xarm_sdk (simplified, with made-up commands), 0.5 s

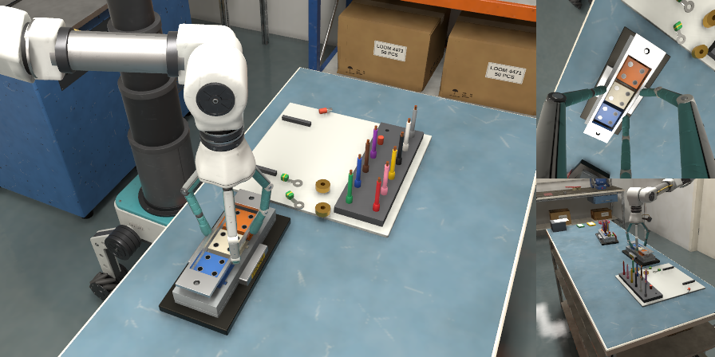R 506 -431 72, -1 0 -100, 100 6 -1, 67, tips 0 -47 199, 31 19 199, -32 19 199. Base. Camera 868 -935 754, -37 64 -67, 89 46 -5
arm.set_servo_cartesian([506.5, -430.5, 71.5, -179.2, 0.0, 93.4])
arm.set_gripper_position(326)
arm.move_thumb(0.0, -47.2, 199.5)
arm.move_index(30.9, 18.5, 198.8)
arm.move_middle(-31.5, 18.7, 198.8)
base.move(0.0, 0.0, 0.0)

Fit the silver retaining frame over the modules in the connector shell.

arm.set_servo_cartesian([505.7, -430.3, 58.3, -179.2, 0.0, 93.4])
arm.set_gripper_position(251)
arm.move_thumb(0.0, -34.1, 198.1)
arm.move_index(29.8, 9.8, 197.8)
arm.move_middle(-29.6, 9.6, 197.8)
